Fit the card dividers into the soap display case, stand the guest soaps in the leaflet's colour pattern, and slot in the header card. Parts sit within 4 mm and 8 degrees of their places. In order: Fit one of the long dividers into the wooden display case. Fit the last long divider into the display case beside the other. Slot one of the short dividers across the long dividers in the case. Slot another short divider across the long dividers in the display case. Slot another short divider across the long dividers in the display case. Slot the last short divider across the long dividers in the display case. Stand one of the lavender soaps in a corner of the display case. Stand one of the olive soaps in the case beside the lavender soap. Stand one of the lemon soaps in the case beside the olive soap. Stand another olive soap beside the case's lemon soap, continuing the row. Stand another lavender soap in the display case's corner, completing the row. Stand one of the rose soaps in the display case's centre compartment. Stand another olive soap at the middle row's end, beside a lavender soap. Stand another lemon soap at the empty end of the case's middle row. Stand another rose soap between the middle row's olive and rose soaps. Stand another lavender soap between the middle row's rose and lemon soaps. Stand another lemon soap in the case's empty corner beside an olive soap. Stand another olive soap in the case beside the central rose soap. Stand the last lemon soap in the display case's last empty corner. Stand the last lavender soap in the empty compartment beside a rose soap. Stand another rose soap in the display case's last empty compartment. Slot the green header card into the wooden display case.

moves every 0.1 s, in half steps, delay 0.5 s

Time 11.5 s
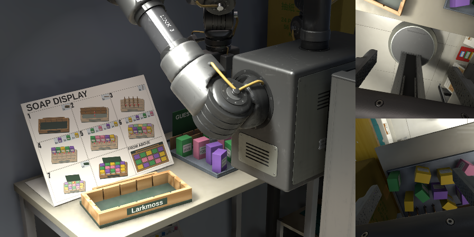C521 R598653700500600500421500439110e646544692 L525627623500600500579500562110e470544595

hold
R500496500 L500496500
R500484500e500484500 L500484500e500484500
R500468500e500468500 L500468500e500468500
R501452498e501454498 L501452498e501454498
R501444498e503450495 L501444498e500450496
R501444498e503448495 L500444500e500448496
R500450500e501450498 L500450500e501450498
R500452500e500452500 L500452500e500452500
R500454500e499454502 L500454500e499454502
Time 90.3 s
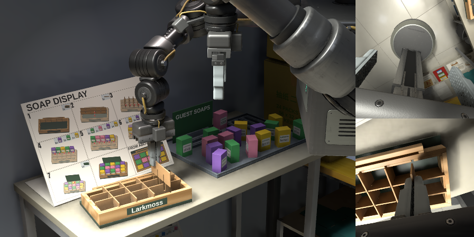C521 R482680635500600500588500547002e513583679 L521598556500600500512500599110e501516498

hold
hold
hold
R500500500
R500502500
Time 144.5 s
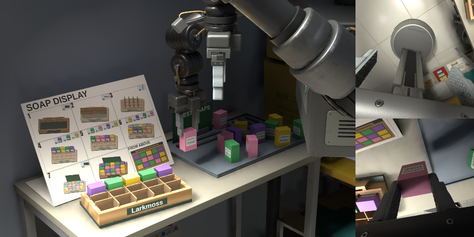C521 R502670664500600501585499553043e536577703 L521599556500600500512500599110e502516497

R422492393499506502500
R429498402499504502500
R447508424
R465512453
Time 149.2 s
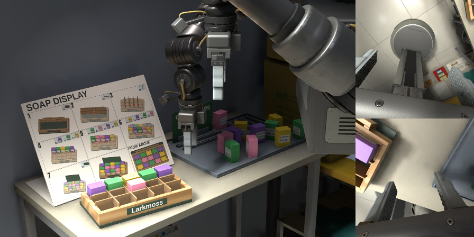C521 R510677655501600500521500598058e535577702 L521598556500600500512500599110e501515498

R548520545500478500500
R523518522
R509510509
hold
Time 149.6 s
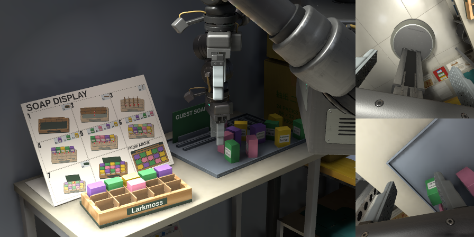C521 R531678674500600500475500597058e562578716 L521598556500600500512500599110e501515498

hold
hold
R498510499500502500500
R496522500500504500500
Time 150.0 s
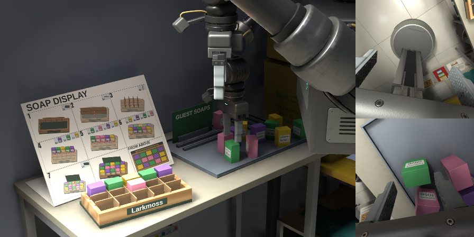C521 R541682684500600500458500591058e578580720 L521598556500600500512500599110e501515498

R496530500
R497530501
R500520500
hold
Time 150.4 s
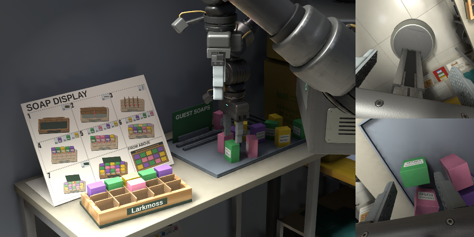C521 R542682684500600500458500591058e579580720 L521598556500600500512500599110e501515498

hold
hold
hold
R498500499500500500495
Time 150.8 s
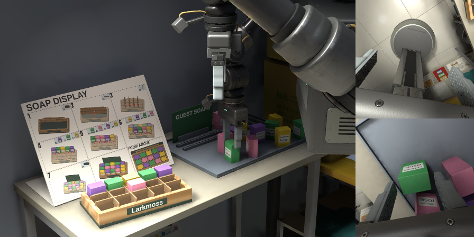C521 R541688684500600500460500592058e576582719 L521598556500600500512500599110e501515498

hold
R500500500
hold
R502498501500500500495
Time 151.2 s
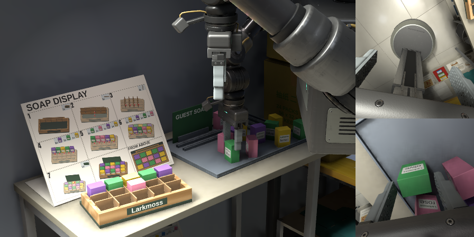C521 R541688684500600500460500592058e576582719 L521598556500600500512500599110e501515498

hold
R500500500500500500495
hold
R498500499500500500495
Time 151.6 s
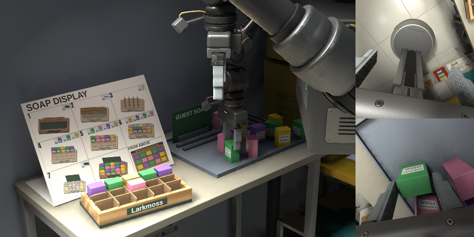C521 R541688684500600500460500592053e576582719 L521598556500600500512500599110e501515498

hold
R498492499
R498480499
R501462498500500500505
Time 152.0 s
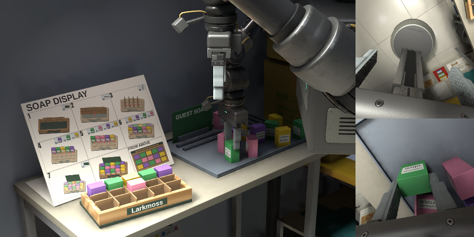C521 R541688684500600500460500592044e576582719 L521598556500600500512500599110e501515498

R503446499
R496440494
R483450485
R461464466501508498500
R434472447501520498500
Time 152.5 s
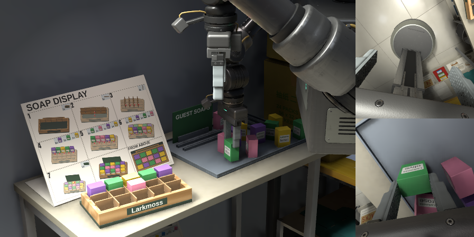C521 R541686684500600500460500592043e577581719 L521598556500600500512500599110e501515498

R411478427500534500500
R396482416500546500500
R394488410500552500500
R391490409500556500500
